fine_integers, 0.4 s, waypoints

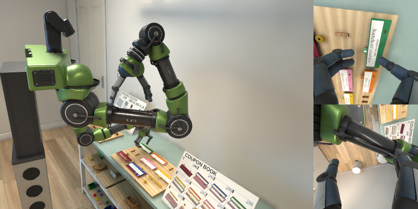R 233 -344 1450, 0 0 -100, 100 0 0, 126, tips 0 -75 146, 12 74 147, -12 74 147. L 582 182 865, -1 0 -100, 99 16 -1, 48, tips 0 33 130, 12 -32 131, -12 -32 131. Base. Camera -65 -999 1707, 50 79 -35, 86 -51 6
23280,-34358,144964,-22194,-22190,38,12610,0,-7484,14559,1152,7362,14674,-1151,7362,14674,58180,18165,86480,-20380,-23833,35,4790,0,3310,12965,1152,-3191,13105,-1152,-3188,13120,0,0,0

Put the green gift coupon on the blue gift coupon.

23284,-34318,144970,-22192,-22191,48,12610,0,-7483,14560,1151,7360,14675,-1151,7360,14675,60460,21208,84745,-20387,-23845,-17,4829,0,3351,12965,1151,-3202,13099,-1152,-3200,13113,-5,-6,-3
